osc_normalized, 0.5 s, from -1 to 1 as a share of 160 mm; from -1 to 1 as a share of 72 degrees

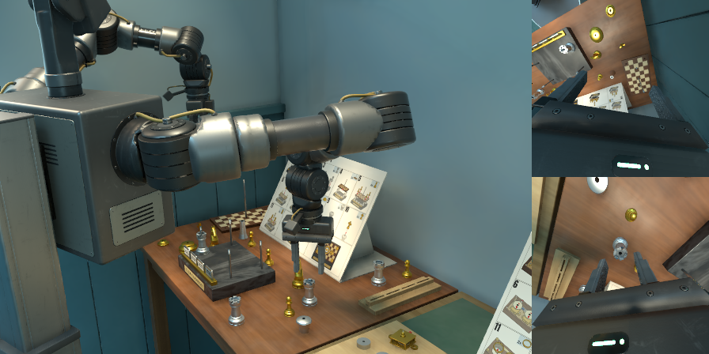R 425 -285 94, 0 0 -100, -40 92 0, 46. L 591 200 311, 0 0 -100, 84 54 0, 110. Base. Camera -524 -929 674, 75 60 -30, 61 -79 -4

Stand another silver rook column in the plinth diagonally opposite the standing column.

[-0.001, 0.007, -0.228, 0.000, 0.000, 0.000, 0.16, 0.000, 0.000, 0.000, 0.000, 0.000, 0.000, -1.00, 0.000, 0.000, 0.000]
